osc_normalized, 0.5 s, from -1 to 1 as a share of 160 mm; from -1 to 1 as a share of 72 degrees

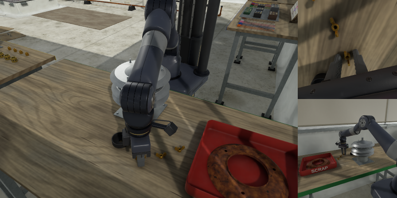R 615 267 15, -1 0 -100, 71 70 -1, 27. Base. Camera 891 509 507, -64 -49 -60, -61 79 0

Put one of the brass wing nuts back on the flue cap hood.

[0.000, -0.002, -0.005, 0.002, -0.005, 0.000, 1.00, 0.000, 0.000, 0.000]
